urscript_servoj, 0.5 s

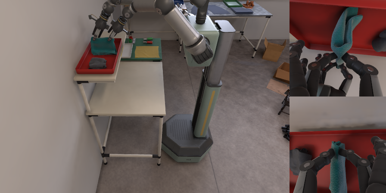R joints 119 5 -107 48 -68 15 -134, 787 -34 455, 53 17 -83, 10 -99 -14, 4, tips 0 -14 144, 23 78 145, 0 7 145, -23 77 145. L joints 142 -1 -126 86 -50 14 88, 678 -37 452, 64 -7 -77, 4 100 -5, 4, tips 0 17 143, 23 -78 145, 0 -5 146, -23 -78 145. Torso joints 767. Base. Camera 366 1243 1039, 4 -74 -67, -100 -3 -2
servoj([2.0789, 0.0803, -1.8620, 0.8348, -1.1785, 0.2653, -2.3377]) # right
rq_move(247) # right
set_thumb([0.000, -0.014, 0.144]) # right
set_index([0.023, 0.078, 0.145]) # right
set_middle([0.000, 0.007, 0.145]) # right
set_ring([-0.023, 0.077, 0.145]) # right
servoj([2.4712, -0.0106, -2.2075, 1.5001, -0.8771, 0.2482, 1.5399]) # left
rq_move(247) # left
set_thumb([0.000, 0.017, 0.143]) # left
set_index([0.023, -0.078, 0.145]) # left
set_middle([0.000, -0.005, 0.146]) # left
set_ring([-0.023, -0.078, 0.145]) # left
set_torso([0.767])
set_base([0.000, 0.000, 0.0000])

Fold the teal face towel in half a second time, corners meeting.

servoj([2.0773, 0.0906, -1.8596, 0.8477, -1.1764, 0.2596, -2.3354]) # right
rq_move(255) # right
set_thumb([0.000, 0.007, 0.133]) # right
set_middle([0.000, -0.024, 0.125]) # right
set_ring([-0.023, 0.078, 0.145]) # right
servoj([2.4666, -0.0134, -2.2059, 1.4979, -0.8730, 0.2466, 1.5349]) # left
rq_move(255) # left
set_thumb([0.000, -0.003, 0.134]) # left
set_index([0.023, -0.077, 0.145]) # left
set_middle([0.000, 0.030, 0.121]) # left
set_base([0.000, 0.000, -0.0003])
